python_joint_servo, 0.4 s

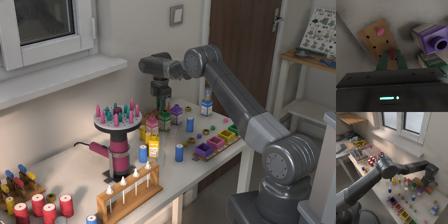R joints -20 74 27 0 78 -85, 783 189 44, 0 0 -100, -97 -25 0, 21. Torso joints 424. Base. Camera -715 583 831, 85 -24 -46, -26 -96 2
arm.servo_j([-0.343, 1.294, 0.478, 0.000, 1.369, -1.479])
arm.gripper.move(0.021)
torso.move(0.424)
base.move(0.000, 0.000, 0.000)

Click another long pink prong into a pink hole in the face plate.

arm.servo_j([-0.344, 1.305, 0.486, -0.001, 1.348, -1.478])
